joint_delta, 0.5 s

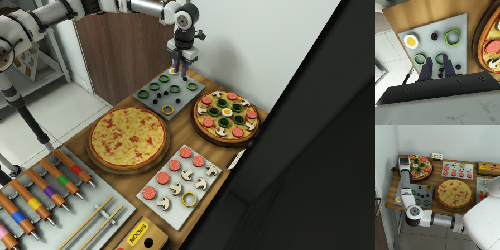R joints -52 95 86 84 85 95 104, 806 102 79, -2 0 -100, 70 -71 -1, 26. Torso joints 563. Base. Camera 669 -612 674, 17 59 -79, 98 -14 11

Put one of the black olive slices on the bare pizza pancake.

R524475526412529473605500 B500500500
